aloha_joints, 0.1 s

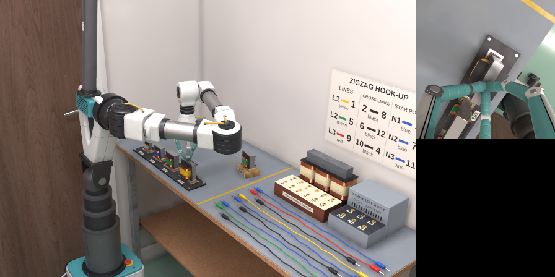R joints 94 58 -79 133 -85 98 72, 345 -170 909, 0 0 -100, -100 -4 0, 0, tips 0 -4 200, 3 4 200, -6 3 199. Torso joints 269. Base. Camera -623 -1727 1837, 51 75 -42, 82 -57 0
[1.637, 1.019, -1.379, 2.313, -1.483, 1.705, 1.260, 0.00, 0.000, -0.004, 0.200, 0.003, 0.004, 0.200, -0.006, 0.003, 0.199, 0.269, 0.000, 0.000, 0.000]

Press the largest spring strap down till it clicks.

[1.622, 1.024, -1.387, 2.315, -1.503, 1.697, 1.256, 0.00, 0.000, 0.000, 0.198, -0.003, 0.000, 0.197, -0.001, 0.000, 0.197, 0.269, 0.000, 0.000, 0.000]
